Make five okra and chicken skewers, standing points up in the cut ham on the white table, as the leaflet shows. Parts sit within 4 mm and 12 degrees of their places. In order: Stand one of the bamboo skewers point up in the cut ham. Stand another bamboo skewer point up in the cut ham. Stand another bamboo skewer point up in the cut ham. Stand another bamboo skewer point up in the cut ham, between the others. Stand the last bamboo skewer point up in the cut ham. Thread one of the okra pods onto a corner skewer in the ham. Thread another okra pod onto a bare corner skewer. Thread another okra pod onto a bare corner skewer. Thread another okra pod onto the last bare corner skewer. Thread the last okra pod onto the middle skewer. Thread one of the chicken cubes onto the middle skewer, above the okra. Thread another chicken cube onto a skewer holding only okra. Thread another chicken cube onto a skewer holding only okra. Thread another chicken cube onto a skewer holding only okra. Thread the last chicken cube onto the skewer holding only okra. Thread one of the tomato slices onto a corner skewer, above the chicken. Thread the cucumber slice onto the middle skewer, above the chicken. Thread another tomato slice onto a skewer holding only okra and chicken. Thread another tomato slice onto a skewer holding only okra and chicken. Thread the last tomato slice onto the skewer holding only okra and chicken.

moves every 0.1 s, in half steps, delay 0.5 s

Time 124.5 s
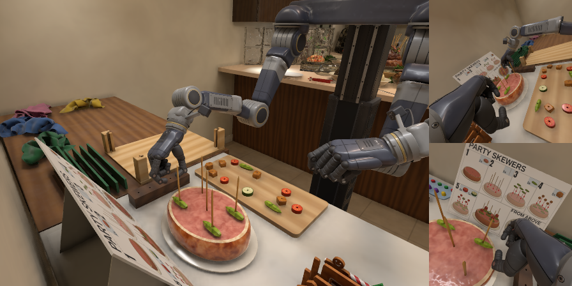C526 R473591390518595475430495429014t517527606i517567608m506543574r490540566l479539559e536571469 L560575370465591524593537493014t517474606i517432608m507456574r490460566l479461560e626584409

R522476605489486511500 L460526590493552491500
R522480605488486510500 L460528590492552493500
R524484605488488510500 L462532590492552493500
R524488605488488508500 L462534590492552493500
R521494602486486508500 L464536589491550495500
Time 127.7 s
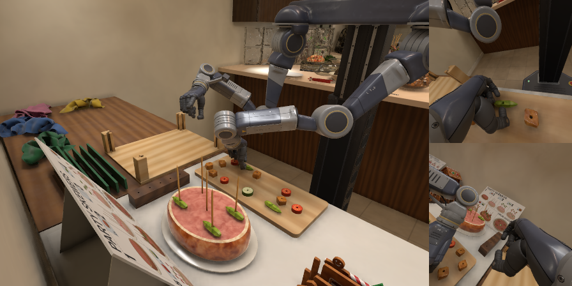C526 R484576460503587451460456420014t517527606i517567608m506543574r490540566l479539559e552585496 L529616448523597496483500401014t517474606i517432608m507456574r490460566l479461560e584559417

Lt500495500i500505500
Li501505500
Li501505500
Li501505500
Lt500498500i500505500
Lt500501500i500501499
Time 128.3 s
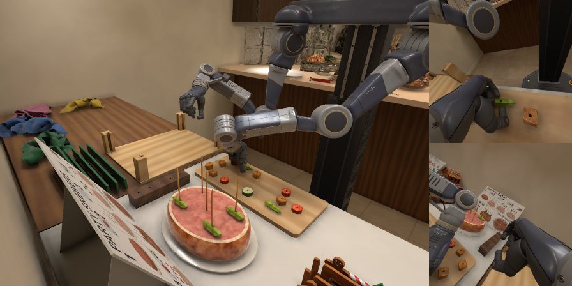C526 R484576460503587451460456420014t517527606i517567608m506543574r490540566l479539559e552585496 L529618448523597496483500401010t517471606i517435608m507456574r490460566l479461560e584559417

Lt500499499i500502498m500500497r500500497l500500498
hold
Lt500496498i500503499m500500497r500500497l500500497
Lt500497499m500500497r500500497
Lm500500497r500500497l501500498
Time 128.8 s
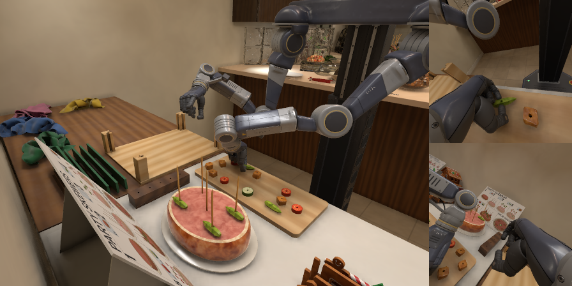C526 R484576460503587451460456420014t517527606i517567608m506543574r490540566l479539559e552585496 L529618448523597496483500401006t517469607i518441608m507456574r490460566l479461560e584559417

Lm500500497l501499498
L504496501499498502500m500500497r500499498l500499498
L502478501499494502500
L503458497500486500500
L499444491500466500500
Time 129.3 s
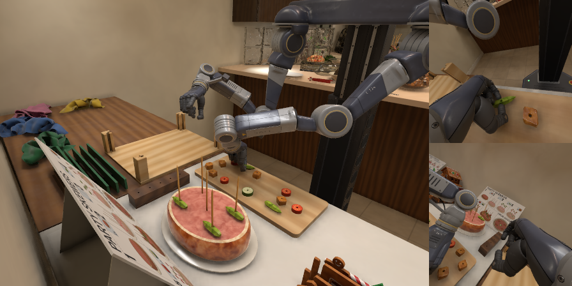C526 R484576460503587451460456420014t517527606i517567608m506543574r490540566l479539559e552585496 L529618448523597496483500401004t518468606i518441608m507456569r490460562l479461556e584559417

L497440484500448500500t500498499i501504499r500499499l500500499
L495438474501442498500
L491440467501440498500
L486444463500438500500
L483446459500438500500
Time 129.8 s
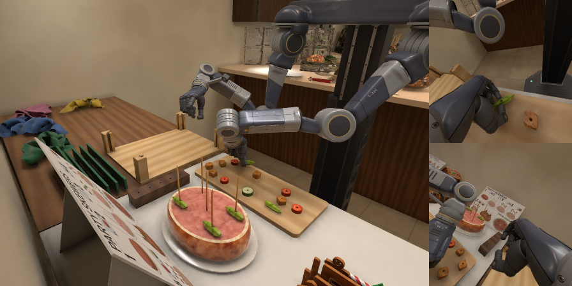C526 R483576460503587451460456420014t517527606i517567608m506543574r490540566l479539559e552585495 L528610447522598499497500400004t518467606i518441608m507456566r490459560l478460554e588564415

L483450455500440500500
L483454453500440500500
L482456451500440500500
L481458448500440500500
L481462448500440500500
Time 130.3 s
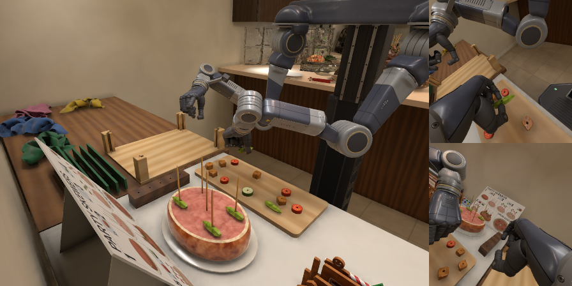C526 R484576460503587451460456420014t517527606i517567608m506543574r490540566l479539559e552585496 L525596440520597511548500412004t518467607i519441609m507456566r490458559l478460554e596570412

L481464448500440500500
L480464445500438500500
L479466443500438500500
L479470443497440501500
L478474445498440499500
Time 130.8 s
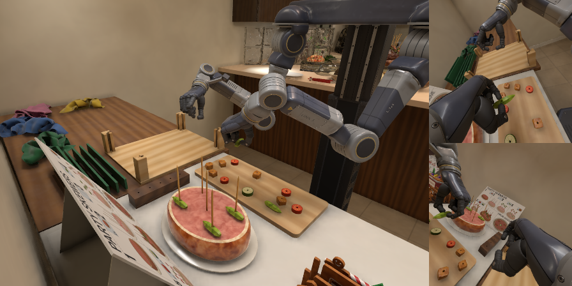C526 R484576460503587451460456420014t517527606i517567608m506543574r490540566l479539559e552585496 L519583426511597520589500454004t518467607i519441609m507456566r490458559l478460554e600573410

L476476444500440500500
L477478442499440502500
L479486443498442499500
L479490447498446499500
L484496458500456500500
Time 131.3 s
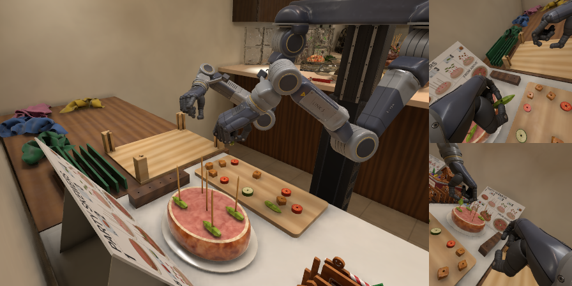C526 R484576460503587451460456420014t517527606i517567608m506543574r490540566l479539559e552585496 L512575410498597522599500511004t518467607i519441609m507456566r490458559l478460554e600573410

L492500471499470502500
L497500486499486502500
L501500496500496500500m500500501r500500501
Ll501500501
hold
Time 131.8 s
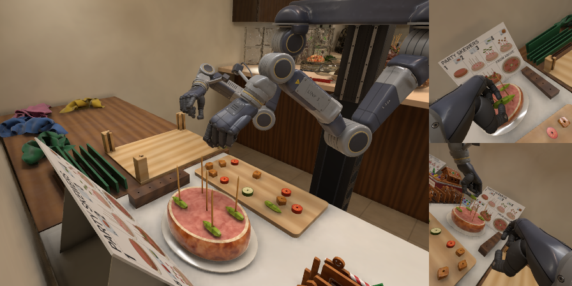C526 R484576460503587451460456420014t517527606i517567608m506543574r490540566l479539559e552585496 L504570395487597518579500561004t518467607i519441609m507456566r490458559l478460554e594569410

L500498500
L485498499
L474500496500502500500
L469502497500504500500
L472504496
L480510497499502502500
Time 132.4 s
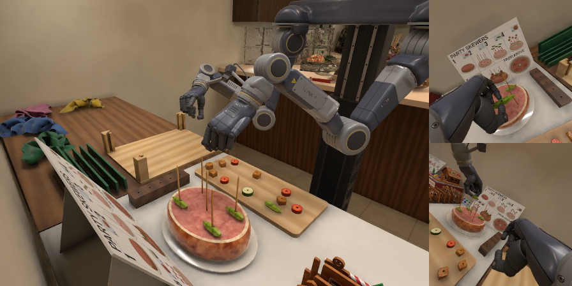C526 R484576460503587451460456420014t517527606i517567608m506543574r490540566l479539559e552585496 L503571392485597516572500569004t518467607i519441609m507456567r490458560l479460554e593567410

L487516500
L496520500
L500524500
L503528499
L504534500
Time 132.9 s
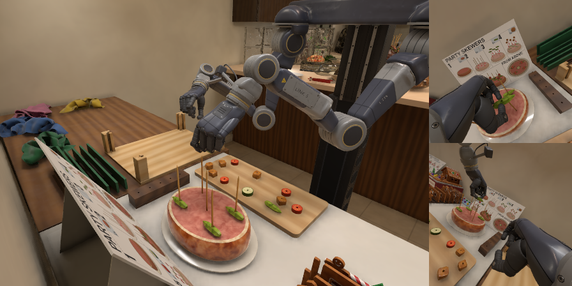C526 R483576460503587451460456420014t517527606i517567608m506543574r490540566l479539559e552585496 L496572391485598517574499568004t518467607i519441609m507456567r490458560l479460554e589563410

L503544499
L503554499
L504564500
L504570500
L503564499
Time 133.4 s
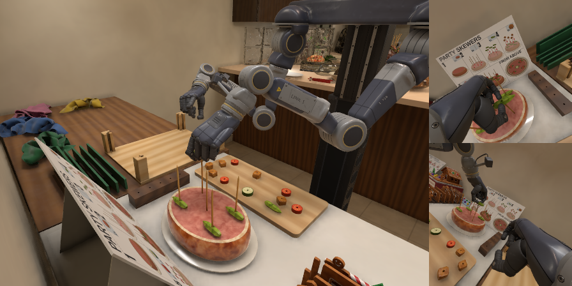C526 R484576460503587451460456420014t517527606i517567608m506543574r490540566l479539559e552585496 L494579391485597517574500567004t518467607i519441609m507456567r490458560l479460554e591566410

L502552501
L504542501
L502530501
L503516499
hold
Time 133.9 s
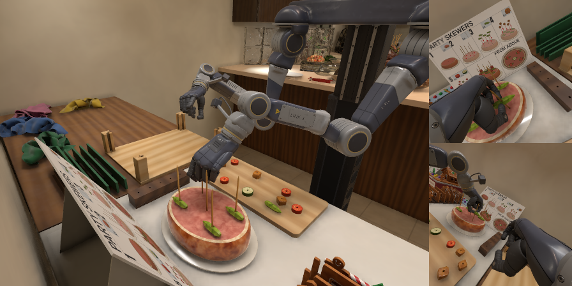C526 R484576460503587451460456420014t517527606i517567608m506543574r490540566l479539559e552585496 L494595391485597517574500567004t518467607i519441609m507456567r490458560l479460554e595570411

hold
hold
hold
Lt500499499i500502499
Lt499500500i500501500
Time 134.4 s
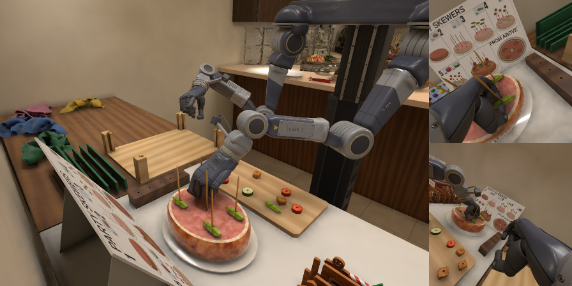C526 R484576460503587451460456420014t517527606i517567608m506543574r490540566l479539559e552585496 L493605391485597517574500567003t518467607i519441609m507456567r490458560l479460554e598571412

Lt500502500i500498500
Lt500503500i500497500
Lt500504500i500495500
Lt500506501i499493500m500500502r500501502l500500501
Lt500503500m500500504r500502503l500501502
Lm500500505r500502503l500501504
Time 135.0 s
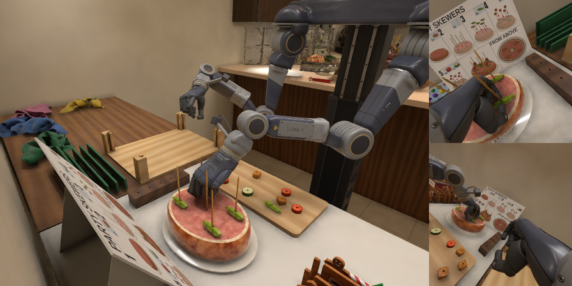C526 R484576460503587451460456420014t517527606i517567608m506543574r490540566l479539559e552585496 L494605391485597517574500567004t518467607i518441609m507456567r490458560l479460554e598572412

Li500499499m500500504r500501503l500501503
Li500500499
Lm499500502r500500502l500500501
hold
Lm500500501
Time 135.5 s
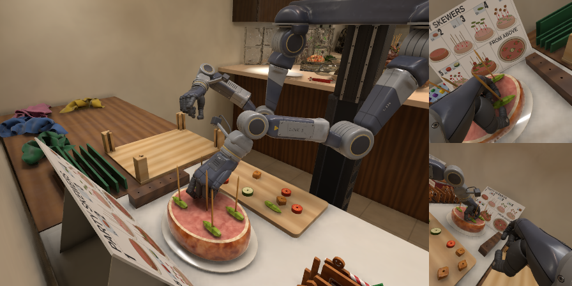C526 R484576460503587451460456420014t517527606i517567608m506543574r490540566l479539559e552585496 L494605390485597517574500567014t518474607i518434608m507456569r490459562l479460556e598572412

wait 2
L502474501
L502446501
L502420501
L506406500500498500500
L515414501500484500500
L523434502500470500500
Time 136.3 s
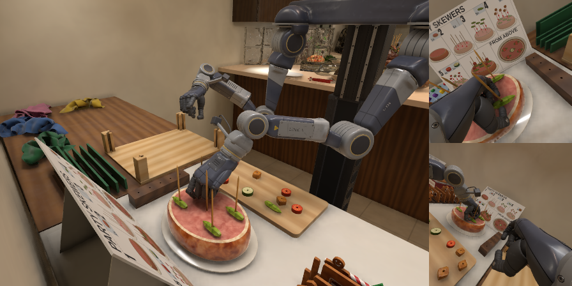C526 R484576460503587451460456420014t517527606i517567608m506543574r490540566l479539559e552585496 L494605390485597517574500567014t518473607i518433608m506456574r490460565l478461559e598572412

L537466503501454498500
L548492503501444498500
L551506506500440500500
L553510507498438499500
L552514505499438497500
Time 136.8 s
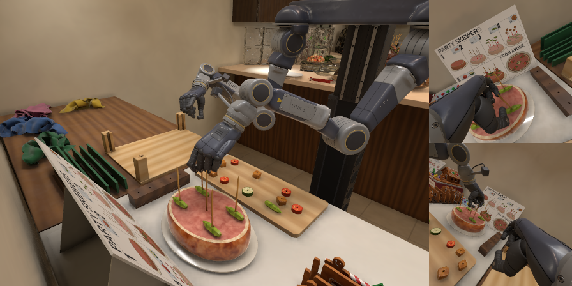C526 R484576460503587451460456420014t517527606i517567608m506543574r490540566l479539559e552585496 L495583391483597515568500574014t518473607i518433608m506456574r490460565l478461559e593568411

L550516504501438498500
L550518504500438500500
L550520504500438500500
L549522506501438498500
L547522505499440497500
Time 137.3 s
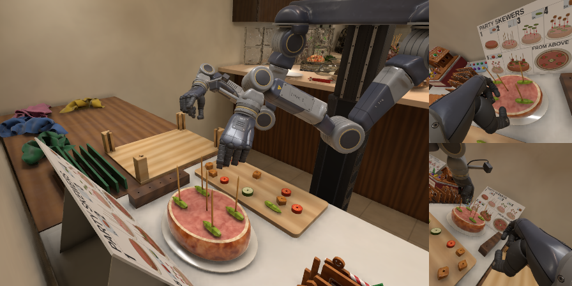C526 R484576460503587451460456420014t517527606i517567608m506543574r490540566l479539559e552585496 L508582392478597504520500598014t518473607i518433608m506456574r490460565l478461559e594570418

L544524504499440497500
L542524503500440500500e485486546
L542524503500442500500e483480573
L543528505500442500500e479470571
L541530505500440500500e476462557
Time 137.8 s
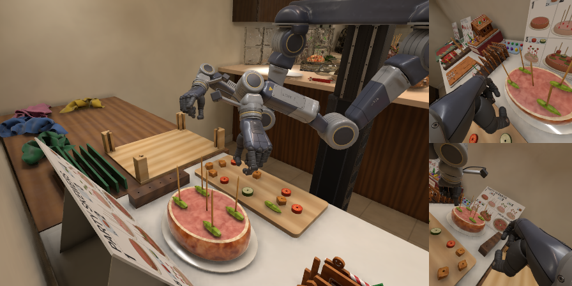C526 R484576460503587451460456420014t517527606i517567608m506543574r490540566l479539559e552585495 L521587392479597492462500592014t518473607i518433608m506456574r490460565l478461559e593569423

L539532504501440498500e472458541
L537534503501440498500e469458525
L535536503500440500500e471462508
L531536503500442500500e472466494
L527534502500446500500e475472482
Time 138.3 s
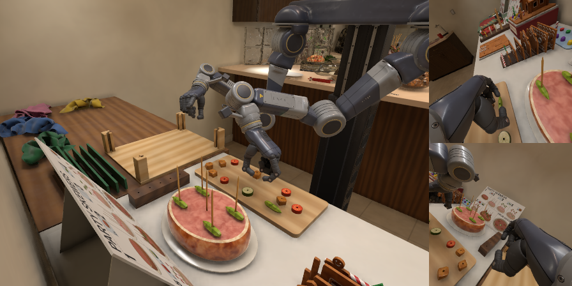C526 R484576460503587451460456420014t517527606i517567608m506543574r490540566l479539559e552585496 L533595393488597481414500551014t518473607i518433608m506456574r490460565l478461559e588563440

L521528501500456500500e479476481
L515520499500468500500e482480485
L509510499500484500500e488488491
hold
hold
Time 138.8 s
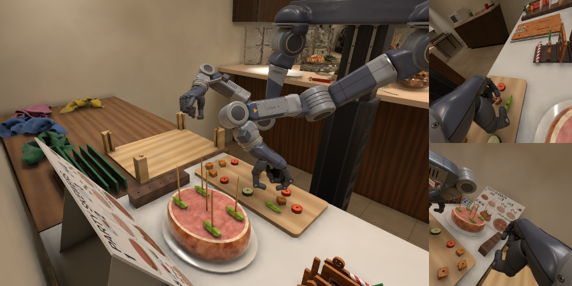C526 R484576460503587451460456420014t517527606i517567608m506543574r490540566l479539559e552585495 L541605394500598478400500503014t518473607i518433608m506456574r490460565l478461559e582554443

hold
L502512494
L502528488
L502532488
L503530493
L503528497499498502500
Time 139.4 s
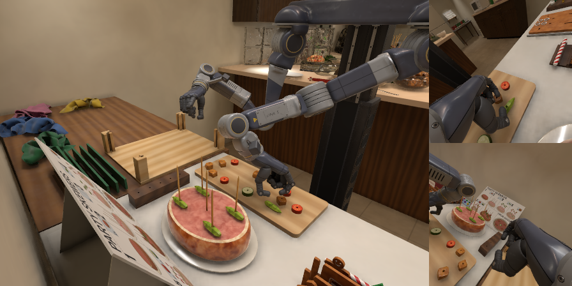C526 R484576460503587451460456420014t517527606i517567608m506543574r490540566l479539559e552585496 L544608393504597478401500483014t518473607i518433608m506456574r490460565l478461559e579551440

L504522500
L504512500
hold
L502502501
hold
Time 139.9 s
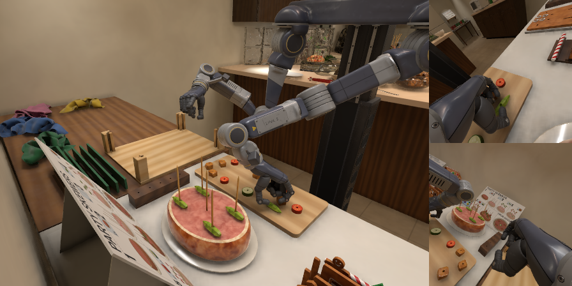C526 R484576460503587451460456420014t517527606i517567608m506543574r490540566l479539559e552585495 L544616391504597478401501483014t518473607i518433608m506456574r490460565l478461559e579552436

Lt500496500i500504500
Lt500495500i500505500
hold
Li501505500
Lt500498500i501505500
